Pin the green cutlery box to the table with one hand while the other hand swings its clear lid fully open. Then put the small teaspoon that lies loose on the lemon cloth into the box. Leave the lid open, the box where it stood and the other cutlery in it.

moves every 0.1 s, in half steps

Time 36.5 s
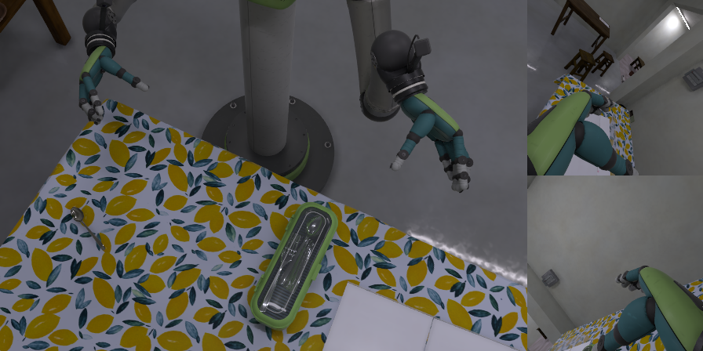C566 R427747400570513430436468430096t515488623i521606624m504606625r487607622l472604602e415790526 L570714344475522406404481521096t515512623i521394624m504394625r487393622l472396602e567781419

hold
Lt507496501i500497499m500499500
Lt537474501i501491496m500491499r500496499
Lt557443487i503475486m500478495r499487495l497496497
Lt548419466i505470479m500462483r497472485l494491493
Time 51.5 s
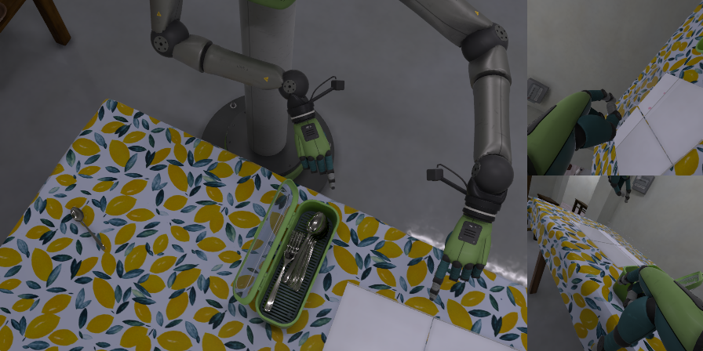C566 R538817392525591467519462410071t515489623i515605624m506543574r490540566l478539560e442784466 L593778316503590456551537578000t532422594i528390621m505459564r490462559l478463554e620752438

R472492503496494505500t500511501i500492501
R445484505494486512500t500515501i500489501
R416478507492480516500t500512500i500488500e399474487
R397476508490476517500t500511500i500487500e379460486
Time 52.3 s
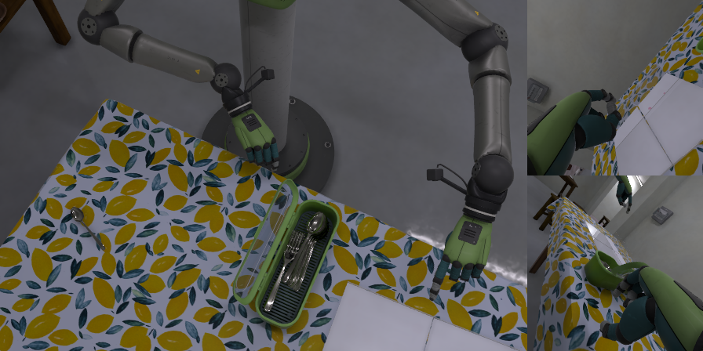C566 R499809393514590460554459427025t515519625i515574625m506543574r490540566l478539560e403769464 L593778316503590456551537578000t532422594i528390621m505459564r490462559l478463554e620752438

R386488489488476518500t500508500i500496500e399418511
R386492486488476518500t500502500i500496500
R386496486491474519500t500503500i500497500
R387496483491474519500t500507498i500491498m500500499r500500499l500500499
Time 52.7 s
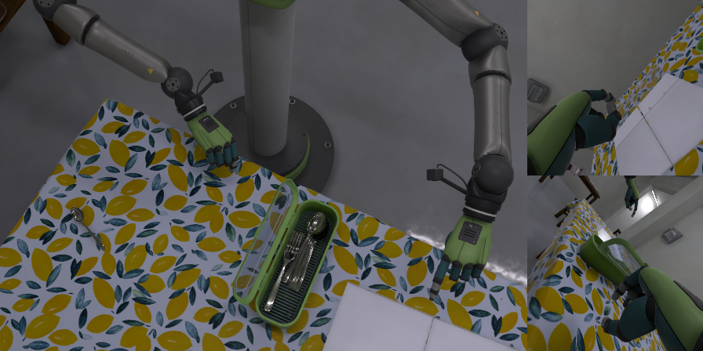C566 R473807390510588454573462443016t515525625i516568625m506543574r490540566l478539560e383751467 L593778316503590456551537578000t532422594i528390621m505459564r490462559l478463554e620752438

R387498480488476518500t500502500i500499500m499500500l501500500
R388502482490476517500t500507498i500494499m500500499l501500499
R386504479491476519500t501514496i502487496m500500497r500500497l501501498
R388504478488476518500t500498501i500502501m500500501r500500501l500500501
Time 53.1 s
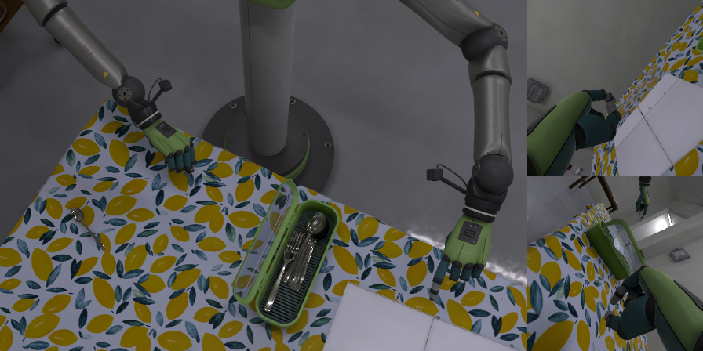C566 R449807385506585448587469460000t516536622i517557622m506543572r490540564l479539558e372734471 L593778316503590456551537578000t532422594i528390621m505459564r490462559l478463554e620752438

R388508478488476518500m500500502l500500501
R388510478491476519500i498509502
R389510477491476519500
R389510477488474518500
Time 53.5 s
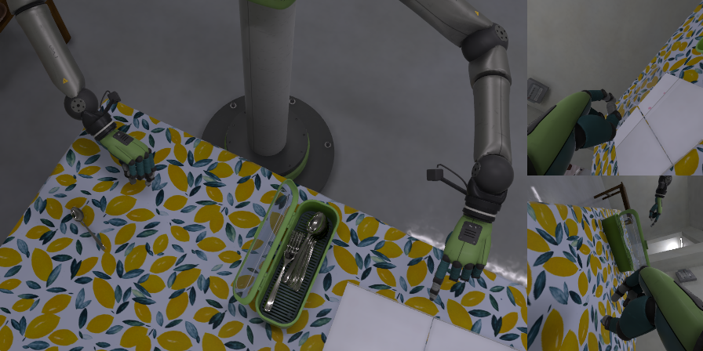C566 R424809380505581442596479480013t515527625i515567625m506543575r490540566l479539559e369724472 L593778316503590456551537578000t532422594i528390621m505459564r490462559l478463554e620752438

R390512478488476518500e498500501 L500500500
R388514478490476520500e503508498
R390516478491476519500e509512489
R394514480490476517500e515516479
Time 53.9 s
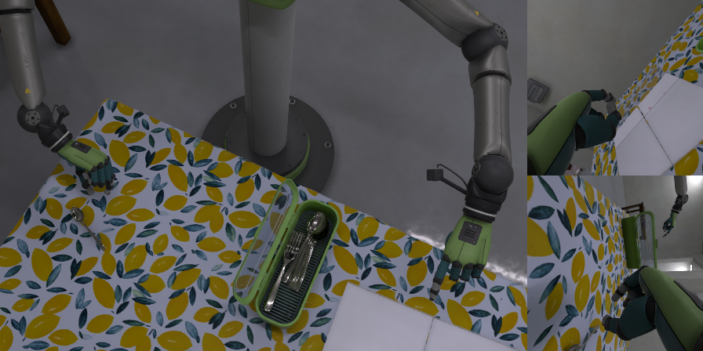C566 R399811375506577436600492500014t515527625i515567625m506543575r490540566l479539559e369726471 L593778316503590456551537578000t532422594i528390621m505459564r490462559l478463554e620752438

R411512483492480516500
R432510488494486512500
R463506493496492508500
hold
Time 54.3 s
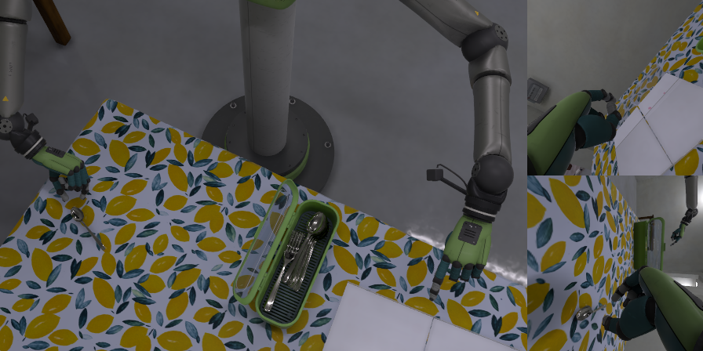C566 R386813373506574433600500510014t515527625i515567625m506543575r490540566l479539559e372729467 L593778316503590456551537578000t532422594i528390621m505459564r490462559l478463554e620752438

R500500500500500500500
hold
hold
R501512492
R503524483
